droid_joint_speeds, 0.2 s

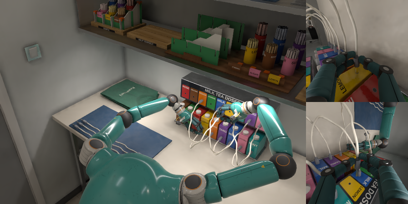R joints 126 90 -78 91 140 -68 -52, 562 -205 242, 21 71 -67, 8 67 74, 8, tips 0 -12 144, 12 12 146, -12 14 147. L joints 103 34 -53 58 114 -71 -67, 618 -82 55, -11 -77 -63, 22 60 -77, 7, tips 0 12 144, 12 -11 146, -12 -14 146. Torso joints 367. Base. Camera -579 -391 1060, 75 37 -55, 44 -90 0

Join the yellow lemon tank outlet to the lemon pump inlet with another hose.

[0.00, 0.00, 0.00, -0.01, 0.00, 0.00, -0.01, 1.00, 0.000, 0.000, 0.000, 0.000, 0.000, 0.000, 0.000, 0.000, 0.000, 0.07, -0.12, 0.01, -0.28, 0.01, -0.08, -0.13, 1.00, 0.000, -0.019, -0.016, 0.000, 0.017, -0.010, 0.000, 0.016, -0.011, 0.000, 0.000, 0.000, 0.00]
